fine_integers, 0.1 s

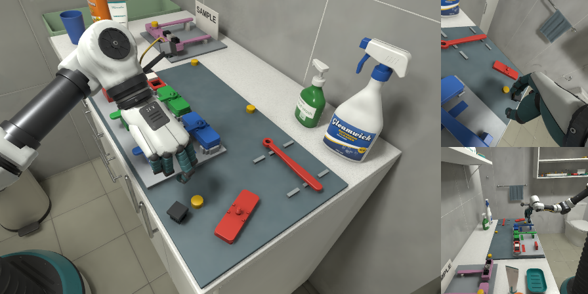R 396 -569 90, 1 0 -100, -24 -97 0, 37, tips 15 20 124, 23 73 125, 6 73 125, -10 41 66, -21 39 60. Base. Camera 132 -788 485, 63 30 -71, 46 -89 4
39566,-56936,9026,31159,-3751,109,3737,1459,2045,12440,2340,7255,12541,627,7309,12499,-975,4060,6621,-2116,3881,5965,0,0,0

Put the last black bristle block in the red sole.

35672,-59872,7838,31323,-2254,116,3721,1470,2035,12442,2337,7261,12538,624,7315,12496,-977,4064,6619,-2091,3875,5970,3,9,5
